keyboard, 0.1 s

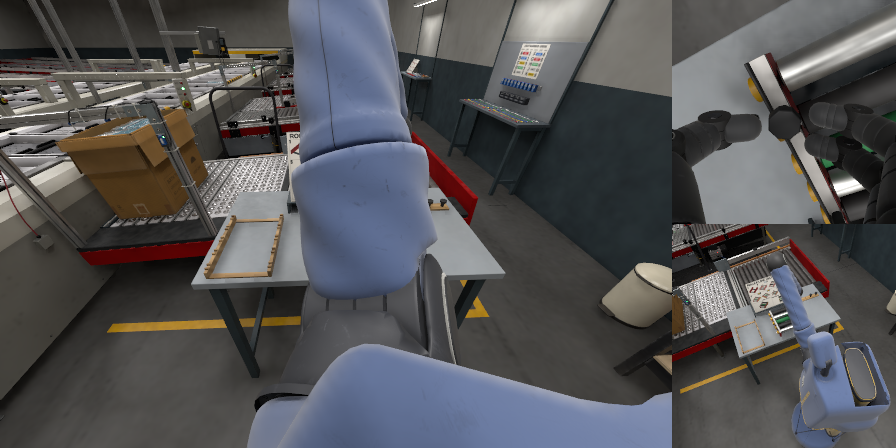R 151 543 667, 0 100 -1, -90 0 44, 38, tips 0 -31 159, 15 30 160, -15 30 160. Base. Head -74 37. Camera 653, 0 60 80, 100 0 0

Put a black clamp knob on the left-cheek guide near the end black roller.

> r3
